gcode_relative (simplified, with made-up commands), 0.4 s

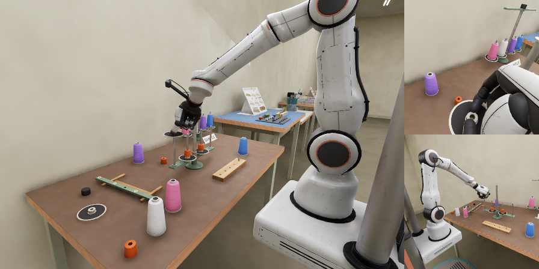R 660 53 213, 32 27 -91, 65 -76 0, 6, tips 25 46 154, 25 83 157, 9 64 89, -14 60 80, -31 59 72. Base. Camera -11 640 458, 62 -73 -27, -76 -65 3

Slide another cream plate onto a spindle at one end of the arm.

G91 G1 X-1.7 Y-2.2 Z-13.7 A0.7 B0.2 C0.0 S0.0
